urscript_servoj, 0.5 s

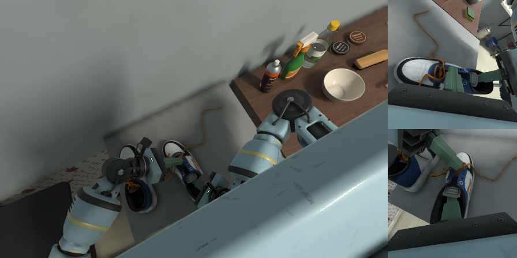R joints 93 22 -100 136 -159 95 93, 378 -7 91, 65 25 -72, 35 -93 0, 0. L joints 95 31 -84 90 -61 59 -39, 470 -1 105, -26 -72 -64, -94 3 34, 0. Torso joints 440. Base. Camera 307 -37 744, 33 -11 -94, -59 -80 -11
servoj([1.6299, 0.3765, -1.7440, 2.3796, -2.7687, 1.6534, 1.6179]) # right
rq_move(255) # right
servoj([1.6576, 0.5354, -1.4737, 1.5666, -1.0620, 1.0231, -0.6785]) # left
rq_move(255) # left
set_torso([0.440])
set_base([0.000, 0.000, 0.0000])

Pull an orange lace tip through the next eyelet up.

servoj([1.6418, 0.5299, -1.4813, 1.5675, -1.0743, 1.0066, -0.6817]) # left
set_base([0.000, 0.000, -0.0001])
